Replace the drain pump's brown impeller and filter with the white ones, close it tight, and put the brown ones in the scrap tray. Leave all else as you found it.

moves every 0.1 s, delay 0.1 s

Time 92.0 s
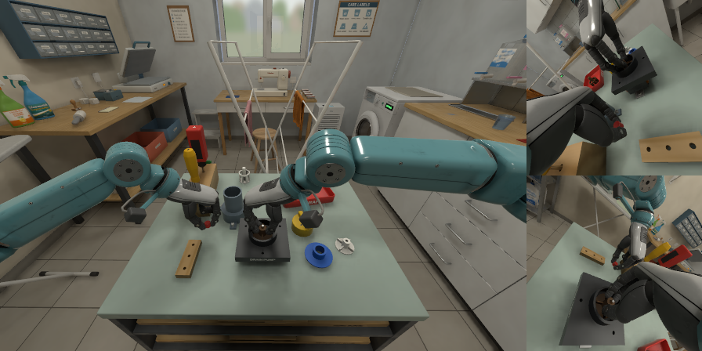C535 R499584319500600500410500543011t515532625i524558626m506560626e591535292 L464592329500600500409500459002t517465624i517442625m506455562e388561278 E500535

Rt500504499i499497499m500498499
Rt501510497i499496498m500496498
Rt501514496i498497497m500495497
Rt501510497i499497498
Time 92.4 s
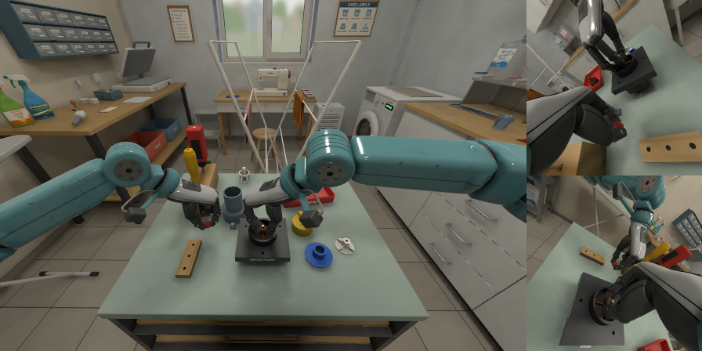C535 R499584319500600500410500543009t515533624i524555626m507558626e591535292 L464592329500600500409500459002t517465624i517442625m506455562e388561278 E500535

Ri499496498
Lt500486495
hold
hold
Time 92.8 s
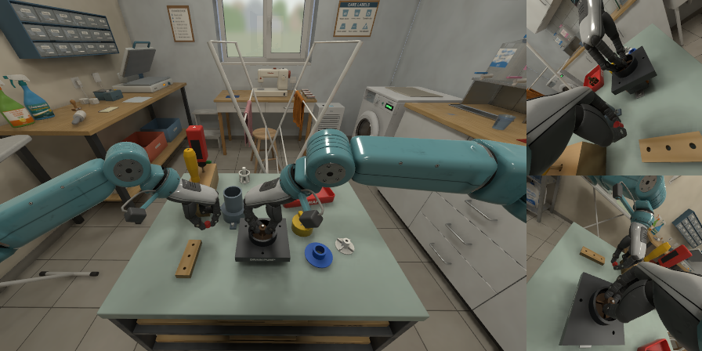C535 R499584319500600500410500543008t515534624i524556625m507558625e591535292 L464592329500600500409500459002t517465624i517442625m506455562e388561278 E500535

R500487500t501509497i499495498
R501475501t501510497
R505471507
R510475516500502500500
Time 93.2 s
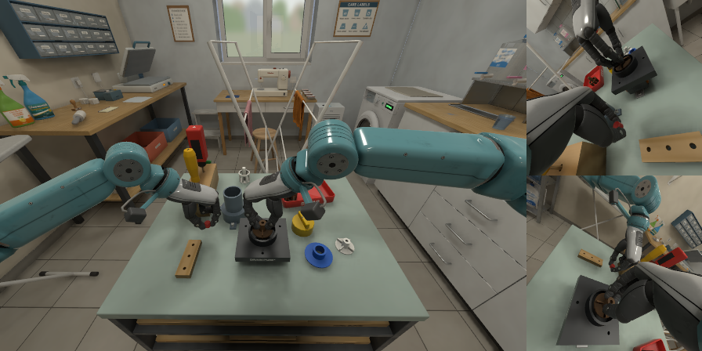C535 R499579319500600500410500543008t515534624i524556625m507558625e591532292 L464592329500600500409500459002t516465624i517442625m506455562e388561278 E500535

R519487530500504500500e506494496
R526500540500506500500t502511497m499494498
R529506545500507500500
R529507545500506500500t502512496i498494498
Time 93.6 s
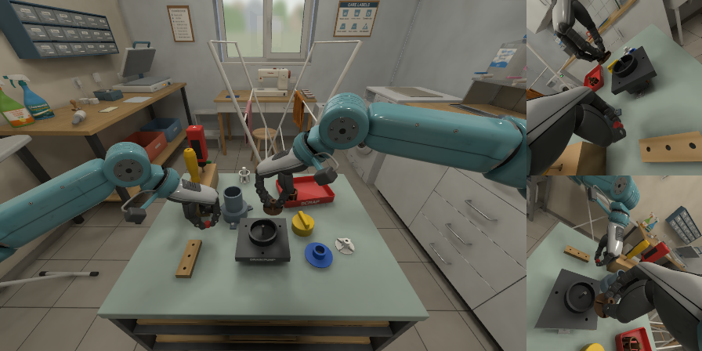C535 R507573331500600500412500548007t515534624i524556625m507558625e593530290 L464592329500600500409500459002t516465624i517442625m506455562e388561278 E500535

R529507545501506500500m500494497
R529507545501507500500t501512496
R529507545500507500500
R528507545500506500500e489504505
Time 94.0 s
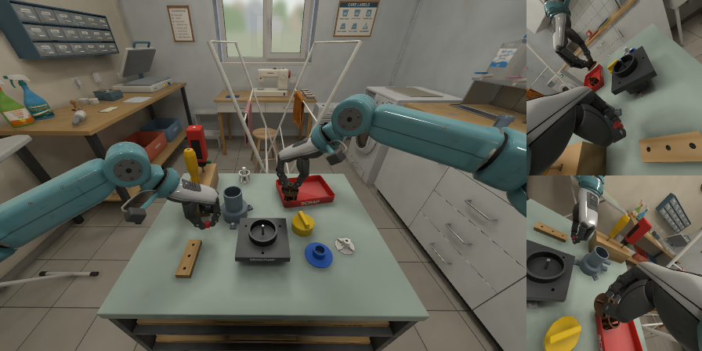C535 R519576350500600500417500556007t516535624i524556625m506558625e593535291 L464592329500600500409500459002t516465624i517442625m506455562e388561278 E500535

R528510544501507499500
R527513542501507499500
R519524529
R510533515
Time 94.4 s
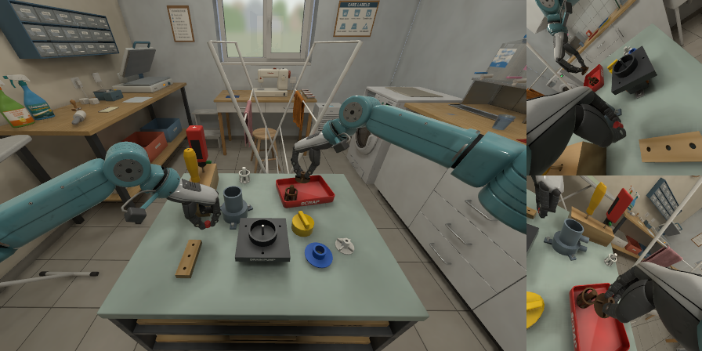C535 R531580369500600499423500564007t516535624i524556625m506558625e587538294 L464592329500600500409500459002t516465624i517442625m506455562e388561278 E500535

R504524505501501500500
hold
hold
hold
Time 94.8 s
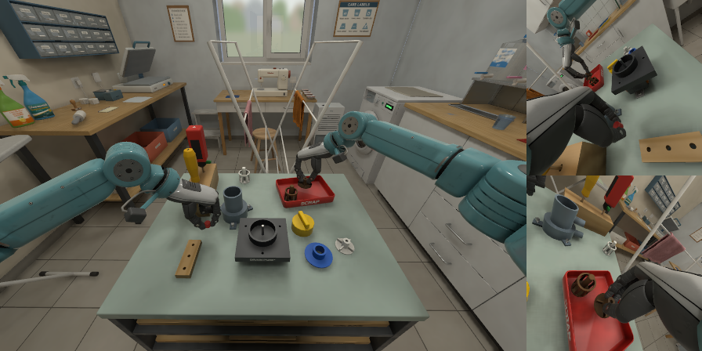C535 R534589372500600500424500565007t516535624i524556625m506558625e585543295 L464592329500600500409500459002t516465624i517442625m506455562e388561278 E500535

hold
R500512501
R500523501
R500524500
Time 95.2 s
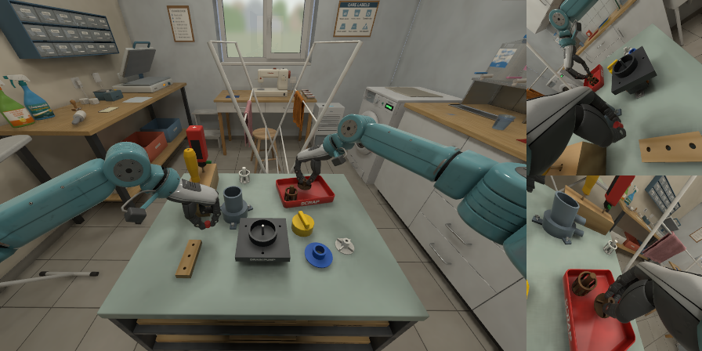C535 R534592373500600500424500565007t516535624i524556625m506558625e585544295 L464592329500600500409500459002t516465624i517442625m506455562e388561278 E500535

R499517500t500509497i499495498m500495498
R500509499t500503499i500498499m500498499 Lt502485495i501514495
R500503500t500499500i500501500m500501500
R500501500t500499500i500502500m500502500
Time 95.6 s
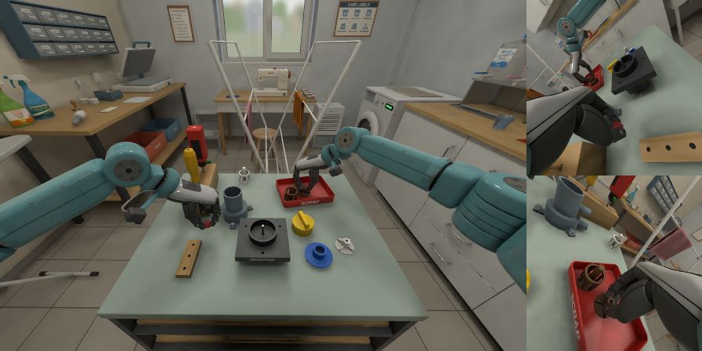C535 R534598373500600500424500565008t515534624i524556625m507558625e585548295 L464592329500600500409500459002t516465624i516442625m506455562e388561278 E500535

Rt500499500i500502500m500502500
Rt500498500i500503500m500503500
Rt500494500i500508500m500506500
Rt500492500i500512500m500509500
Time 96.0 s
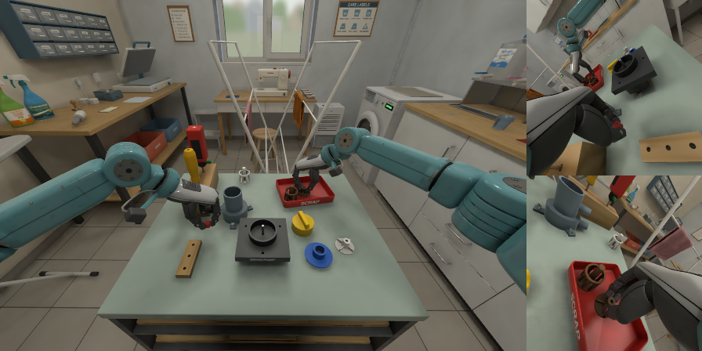C535 R534598373500600500424500565013t515532624i524559625m507561625e585548295 L464592329500600500409500459002t516465624i516442625m506455562e388561278 E500535

Rt500495500i500508500m500506500
hold
hold
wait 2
R500484499e502488500
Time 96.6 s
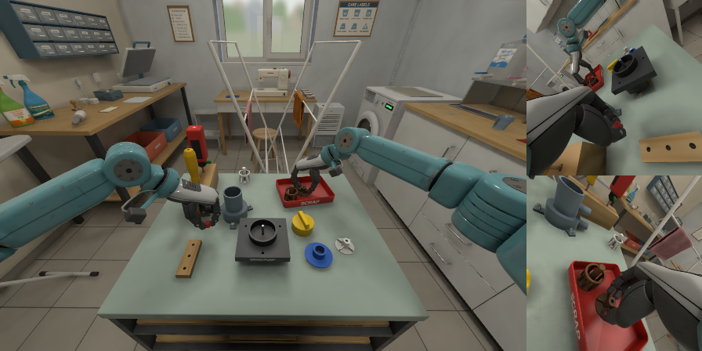C535 R534598373500600500424500565028t515526624i524569625m507568625e585548295 L464592329500600500409500459002t516465624i516442625m506455562e388561278 E500535

R502471495500499500500
R508475477500496500500
R515489458500494500500
R519496448500493500500
